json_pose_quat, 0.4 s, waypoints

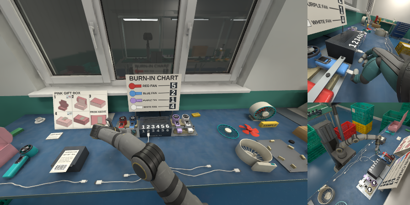R 503 293 83, 55 -7 -83, -7 -100 4, 13, tips 14 21 90, 15 57 92, 5 37 62. Base. Camera 29 156 618, 85 -4 -53, -4 -100 0
{"arm": {"position": [0.503, 0.293, 0.083], "rotation": [0.029, 0.957, -0.029, 0.287], "gripper": 0.013, "thumb": [0.014, 0.021, 0.090], "index": [0.015, 0.057, 0.092], "middle": [0.005, 0.037, 0.062]}, "base": [0.000, 0.000, 0.000]}

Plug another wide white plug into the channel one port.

{"arm": {"position": [0.491, 0.294, 0.095], "rotation": [0.031, 0.957, -0.030, 0.286], "gripper": 0.014, "index": [0.014, 0.058, 0.092]}}
